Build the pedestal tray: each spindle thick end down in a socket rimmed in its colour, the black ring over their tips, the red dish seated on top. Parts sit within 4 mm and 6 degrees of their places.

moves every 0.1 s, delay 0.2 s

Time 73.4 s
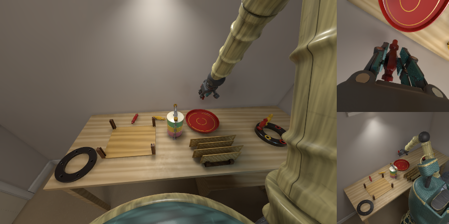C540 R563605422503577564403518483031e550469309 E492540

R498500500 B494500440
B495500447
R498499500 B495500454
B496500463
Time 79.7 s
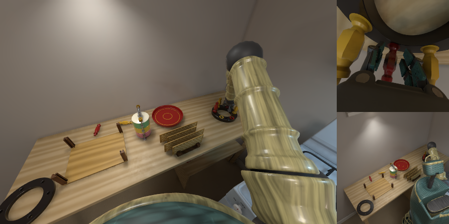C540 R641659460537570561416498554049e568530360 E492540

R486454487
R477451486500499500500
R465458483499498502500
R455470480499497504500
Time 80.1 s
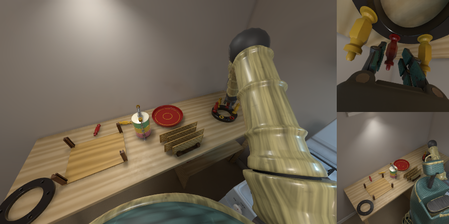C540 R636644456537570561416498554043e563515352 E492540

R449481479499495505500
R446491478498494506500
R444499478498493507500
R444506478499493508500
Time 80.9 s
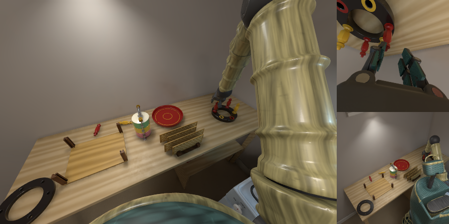C540 R594635439516575564410485540043e558493338 E492540

R484517494500498502500e495508506
R493511497e500506505
Re502502502
hold
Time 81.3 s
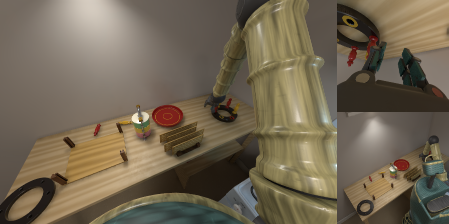C540 R584642435511576564409482537043e555496340 E492540

hold
hold
B499500503
B498500514
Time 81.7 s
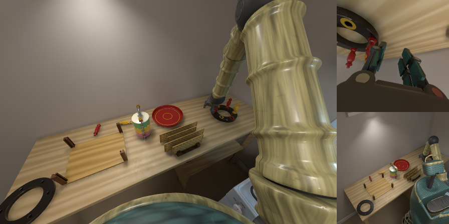C540 R584643435510576564409482536043e556496340 E492540

B496500529
R497499500 B493500544
R496499500 B491500556
R497499500500500500500 B490499566
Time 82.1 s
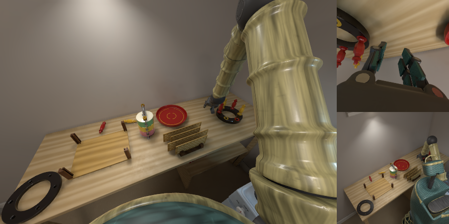C540 R584643435510576564409481536043e556496339 E492540

R498500500 B490499571
B489499571
B489499567
B490499562
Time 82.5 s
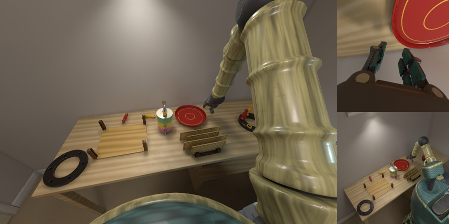C540 R583643435510576564409481536043e556496340 E492540

B492500552
B494500539
R502500500 B497500525
R502499499 B499500511
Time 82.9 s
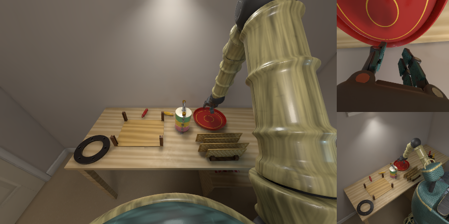C540 R583643435510576564409482536043e555496340 E492540

R503499499
R502500499
hold
hold
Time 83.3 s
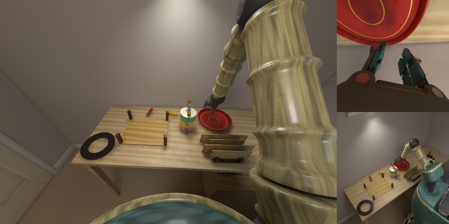C540 R584643435510576564409481536043e556496340 E492540

R498497500
R494487501
R487474502
R476458503
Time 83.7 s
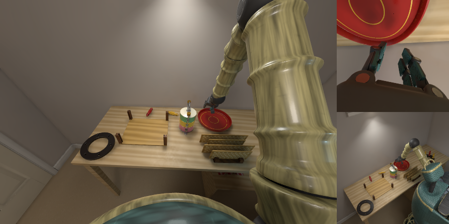C540 R583641435510576564409481536043e556494338 E492540

R468447503
R462444505
R458447506
R454453507497500500500
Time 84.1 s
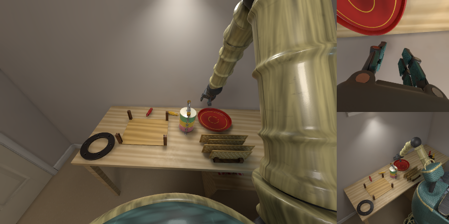C540 R571620437510576564409481536043e548483327 E492540

R449458508494499501500
R442468509491498502500
R438479509489497503500
R436494509487497504500e500507510
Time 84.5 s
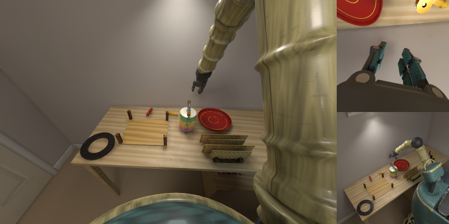C540 R549602440508581558408483537043e540476318 E492540

R435508509486497504500e500516521
R437521509485496504500e498525530
R439531509484496505500
R443538508484496506500
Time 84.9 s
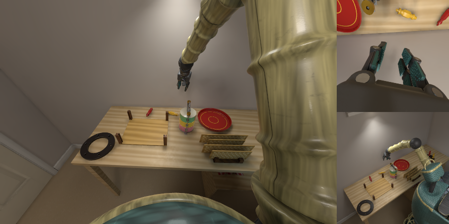C540 R521604444502592540408486535043e537482325 E492540

R446542507484496506500
R449545506484496506500
R450547506484496506500
R451549506485496506500
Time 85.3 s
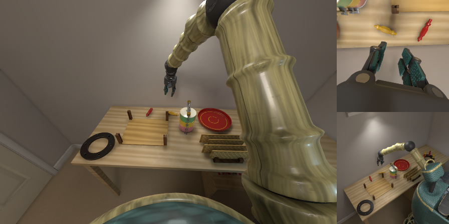C540 R497621447493598517407488534043e534500342 E492540

R452549506486496506500
R453548506488497505500
R455545505490497505500
R461539504492498504500
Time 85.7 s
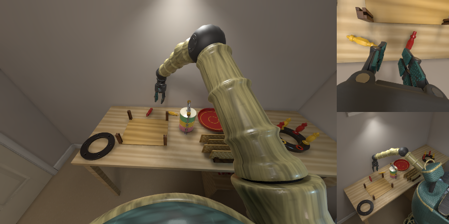C540 R477641450485599495406488531043e527527356 E492540

R469531504494499503500
R478521503497499502500
R486513501499499502500
R494506500500500501500
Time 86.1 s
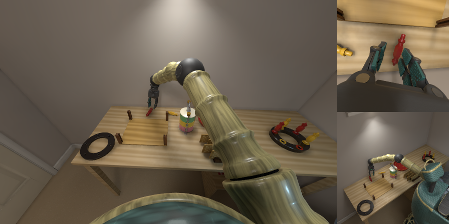C540 R463654452482597484405487530043e520549362 E492540

R498501500
hold
hold
R501500500
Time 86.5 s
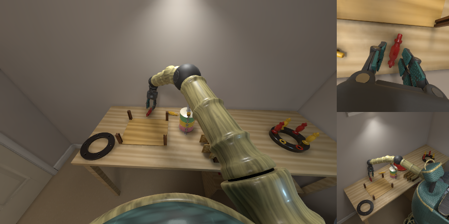C540 R461656452481597484406486530043e519551362 E492540

hold
R501500501
hold
hold
hold
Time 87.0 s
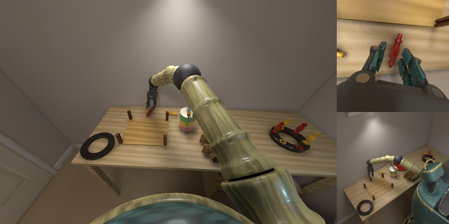C540 R461656452481597484406486530043e519551362 E492540

R495509502
R489519504
R489526504
R493524503
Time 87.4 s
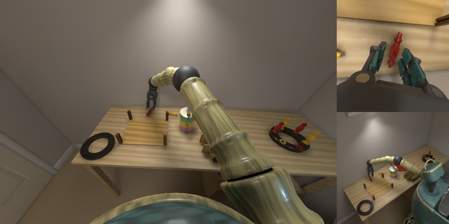C540 R459660453481597484406486530043e517556363 E492540

R497518501
R500512500500500501460
R500506500500500501460
R500502500500500500460
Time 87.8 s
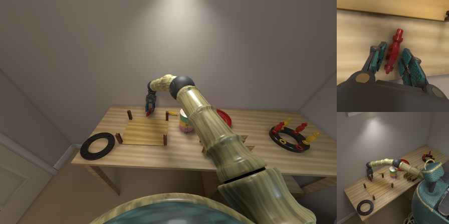C540 R457668454481597484406486530041e515565364 E492540

R500500499501500500490
R501500499500500500490
R505490498500500500490
R511475496500500499490
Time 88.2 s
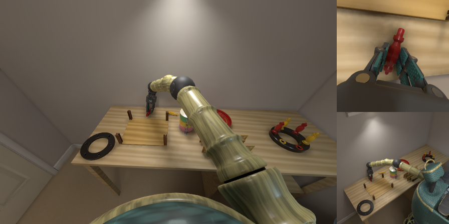C540 R458668454480597484406485530029e516564364 E492540

R517454494e518454496
R522442491
R531439489
R537443486
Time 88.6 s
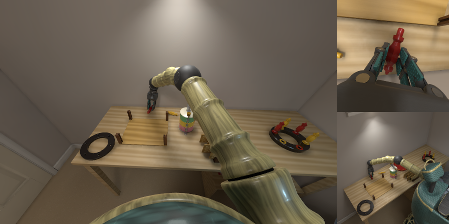C540 R464652452481597485406486530029e523546362 E492540

R543448484
R547451482
R550455480
R553459479
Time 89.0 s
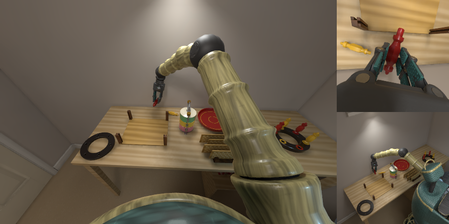C540 R482629445480597485406485530029e537521355 E492540

R555463479
R556465478
R558468477
R560471477e544471474
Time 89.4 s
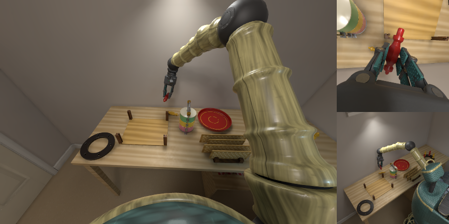C540 R504613435480597485406485530029e554502345 E492540

R561474476e544474473
R562477476e543477472
R562480476e542480472
R563483476e541483471
